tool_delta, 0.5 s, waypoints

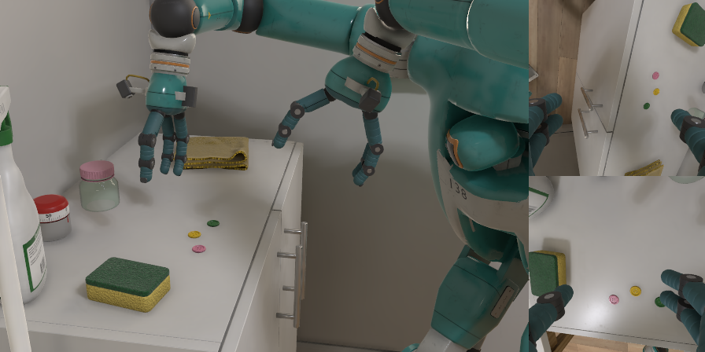R -161 315 826, -11 97 -23, 20 25 95, 88, tips 0 -53 146, 12 52 147, -12 52 146. L 84 269 761, -40 91 6, -92 -40 0, 110, tips 0 64 146, 12 -62 147, -12 -63 147. Camera 429, 0 37 93, 100 -1 0

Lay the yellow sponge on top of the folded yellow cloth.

R477329546490509512500t500500500i500500500m500500500 L500500500500500500501i500500500m500500501
